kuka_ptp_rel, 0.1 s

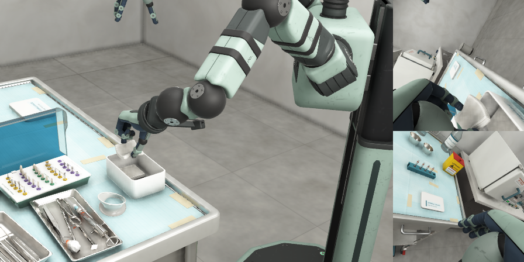R joints 144 -14 54 58 63 -35 -15, 559 60 1120, 0 0 -100, 100 0 0, 81, tips 13 -10 103, 18 89 104, 3 90 105, -11 90 102. L joints 142 32 -44 90 -68 -19 -64, 496 416 938, 31 -8 -95, -64 72 -27, 19, tips 13 -17 105, 12 -62 105, 5 -37 61, -8 -34 54. Torso joints 650. Camera 267 1405 1474, 8 -89 -44, -99 -11 5

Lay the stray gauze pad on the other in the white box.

R: PTP_REL {A1 0.01, A2 -0.06, A3 0.01, A4 -0.03, A5 0.01, A6 -0.01, A7 0.02}
L: PTP_REL {A1 -0.03, A2 0.19, A3 -0.03, A4 -0.08, A5 -0.02, A6 -0.07, A7 -0.10}
L: GRIP(17.9)
